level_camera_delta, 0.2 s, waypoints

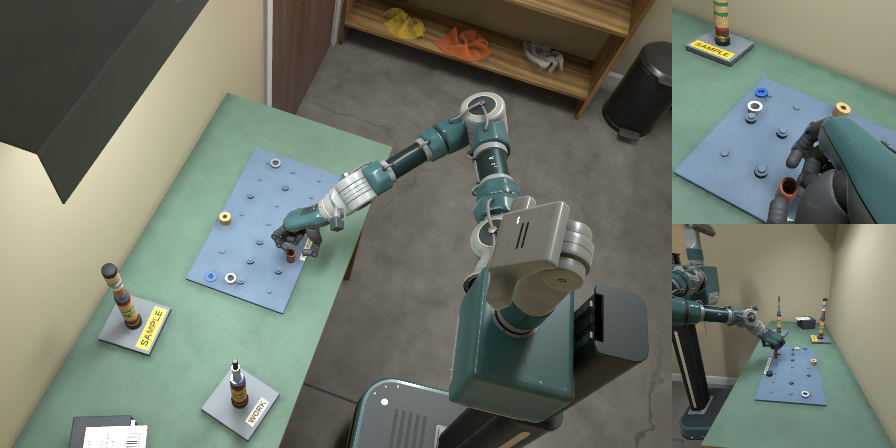R 27 1269 686, -9 91 -40, -97 1 24, 18, tips 17 24 106, 17 70 107, 6 44 74, -10 40 66, -21 39 60. Camera 1332, 8 85 52, 100 -10 0

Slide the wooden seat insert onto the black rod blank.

R502505505500501500499t500500500i500500500m500500499r500500500l500500499
